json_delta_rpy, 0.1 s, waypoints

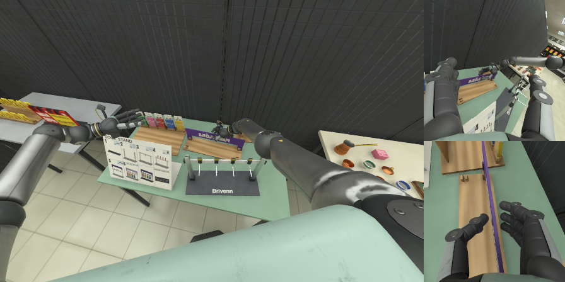R 763 -175 116, 45 56 -69, 84 -54 11, 21, tips 0 -20 144, 23 18 147, 0 19 147, -23 18 146. L 674 206 428, 29 -96 -6, -88 -29 38, 126, tips 0 76 145, 23 -74 147, 0 -74 147, -23 -74 147. Base. Head -12 51. Camera 131 -15 874, 61 -14 -78, -22 -98 0

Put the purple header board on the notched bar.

{"right": {"position": {"x": -0.9, "y": -1.1, "z": -1.0}, "rotation": {"roll": 0.0, "pitch": 0.0, "yaw": -0.2}, "grip": 0.16, "thumb": {"thumb_x": 0.0, "thumb_y": 0.1, "thumb_z": 0.1}, "index": {"index_x": 0.0, "index_y": 0.3, "index_z": 0.1}, "middle": {"middle_x": 0.0, "middle_y": 0.1, "middle_z": -0.1}, "ring": {"ring_x": 0.0, "ring_y": 0.3, "ring_z": 0.1}}, "left": {"position": {"x": 0.2, "y": -0.2, "z": -0.1}, "rotation": {"roll": 0.4, "pitch": -0.8, "yaw": 0.0}}, "base": {"forward": -0.3, "left": -0.4, "turn_left": 0.0}, "head": {"pan": -0.7, "tilt": -0.2}}
